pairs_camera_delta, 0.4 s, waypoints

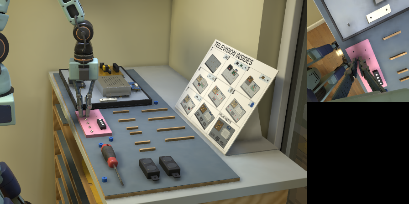R -239 31 1605, -4 94 35, 99 -1 15, 8. Base. Camera 644, 4 -94 -35

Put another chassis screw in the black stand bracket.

position x=+0 y=-7 z=-3 rotation rx=-0.2 ry=+0.0 rz=+0.1 grip=-2 | base forward=+0 left=+0 turn_left=+0.0
